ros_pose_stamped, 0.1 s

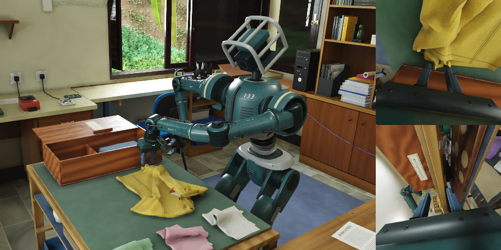R 224 -382 1, 87 49 -6, -4 -4 -100, 40. L 459 -207 58, 0 -28 -96, 100 -1 1, 35. Base. Camera 1235 1148 764, -56 -76 -32, -81 58 3
right_pose: {position: {x: 0.2235, y: -0.3823, z: 0.0010}, orientation: {x: -0.631, y: 0.361, z: -0.350, w: 0.591}}
right_gripper: {position: 0.0399}
left_pose: {position: {x: 0.4593, y: -0.2072, z: 0.0581}, orientation: {x: 0.705, y: 0.695, z: -0.098, w: 0.101}}
left_gripper: {position: 0.0347}
base: {forward: 0.0000, left: 0.0000, turn_left: 0.000}

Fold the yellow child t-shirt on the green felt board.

right_pose: {position: {x: 0.2237, y: -0.3814, z: 0.0001}, orientation: {x: -0.610, y: 0.350, z: -0.362, w: 0.612}}
left_pose: {position: {x: 0.4592, y: -0.2070, z: 0.0565}, orientation: {x: 0.706, y: 0.695, z: -0.094, w: 0.099}}
